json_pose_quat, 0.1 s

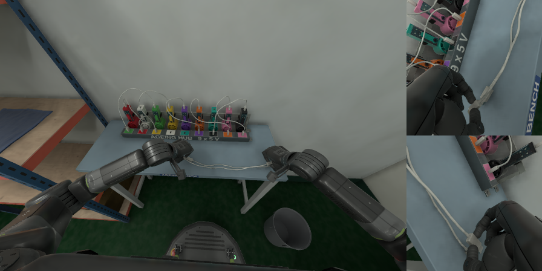R 407 -279 33, 10 -23 -97, 92 40 0, 4, tips 17 33 107, 18 59 108, 6 44 65, -9 41 57, -21 41 52. L 417 113 35, 16 17 -97, -74 68 -1, 0, tips 17 -35 106, 18 -57 107, 6 -43 65, -10 -41 58, -21 -40 53. Base. Camera 89 3 580, 65 4 -76, 5 -100 0
{"right": {"position": [0.407, -0.279, 0.033], "rotation": [0.103, 0.542, 0.831, -0.068], "gripper": 0.004, "thumb": [0.017, 0.033, 0.107], "index": [0.018, 0.059, 0.108], "middle": [0.006, 0.044, 0.065], "ring": [-0.009, 0.041, 0.057], "little": [-0.021, 0.041, 0.052]}, "left": {"position": [0.417, 0.113, 0.035], "rotation": [0.110, -0.399, 0.909, 0.043], "gripper": 0.000, "thumb": [0.017, -0.035, 0.106], "index": [0.018, -0.057, 0.107], "middle": [0.006, -0.043, 0.065], "ring": [-0.010, -0.041, 0.058], "little": [-0.021, -0.040, 0.053]}, "base": [0.000, 0.000, 0.000]}

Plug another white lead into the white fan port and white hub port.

{"right": {"position": [0.422, -0.257, 0.033], "rotation": [0.091, 0.546, 0.831, -0.061], "gripper": 0.000, "thumb": [0.018, 0.041, 0.102], "index": [0.019, 0.051, 0.104], "middle": [0.006, 0.045, 0.063], "ring": [-0.010, 0.042, 0.056], "little": [-0.021, 0.041, 0.051]}, "left": {"position": [0.424, 0.125, 0.034], "rotation": [0.096, -0.447, 0.888, 0.044], "thumb": [0.019, -0.052, 0.095], "index": [0.022, -0.042, 0.098], "middle": [0.006, -0.044, 0.063], "ring": [-0.010, -0.041, 0.057], "little": [-0.021, -0.041, 0.052]}}
